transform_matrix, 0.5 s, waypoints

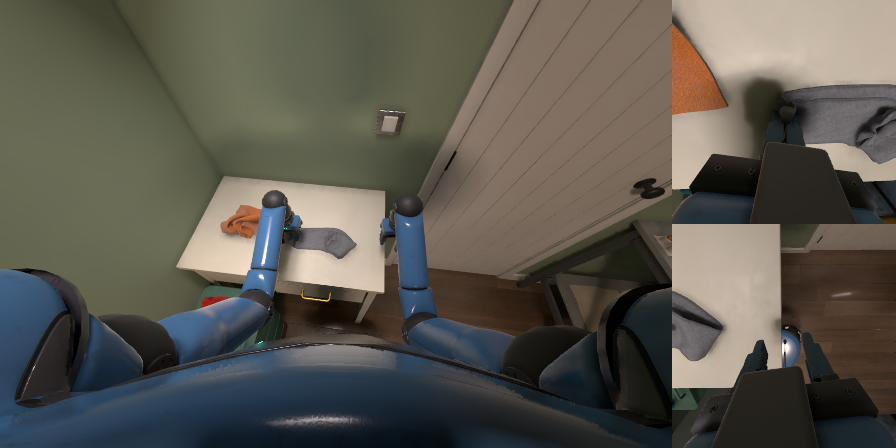R 483 -186 931, 6 0 -100, 8 -100 1, 51. L 523 176 865, -1 -13 -99, -13 -98 13, 8. Base. Head 1 58. Camera 98 1 1649, 53 1 -85, 2 -100 0
right matrix: 0.995 0.083 0.064 0.483 0.083 -0.997 0.000 -0.186 0.063 0.005 -0.998 0.931; gripper: 0.051
left matrix: 0.992 -0.129 -0.014 0.523 -0.130 -0.983 -0.128 0.176 0.003 0.128 -0.992 0.865; gripper: 0.008
base: 0.000 0.000 0.000
head: 0.024 1.013

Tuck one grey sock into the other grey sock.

right matrix: 0.995 0.083 0.063 0.483 0.083 -0.997 0.000 -0.186 0.063 0.006 -0.998 0.931
left matrix: 0.989 -0.146 -0.018 0.519 -0.147 -0.982 -0.117 0.143 -0.001 0.118 -0.993 0.911; gripper: 0.002
